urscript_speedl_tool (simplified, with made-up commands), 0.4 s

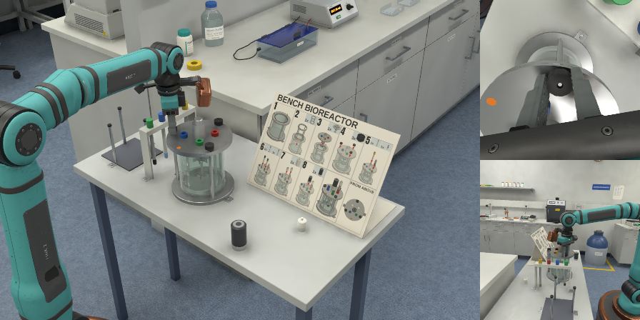R -225 873 1509, 0 100 0, -13 0 99, 26. Camera 1072, -1 55 84, 100 3 0

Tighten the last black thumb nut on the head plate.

speedl(in_tool([0.000, 0.000, 0.000, 0.00, 0.00, 1.03]), a=5)
rq_move(255)
